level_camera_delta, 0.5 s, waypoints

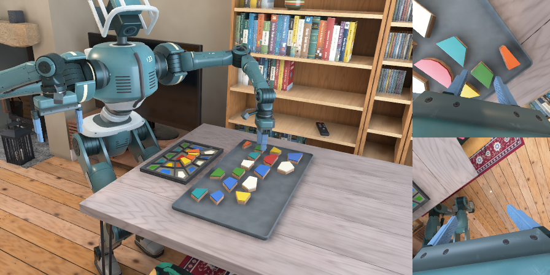R -438 413 982, 0 100 0, -74 0 -67, 110. L 244 584 1316, 0 100 0, -8 0 100, 60. Base. Camera 621, 1 39 92, 100 -2 0

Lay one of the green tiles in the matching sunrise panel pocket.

R500500500 L500512500500500500500 B500500500
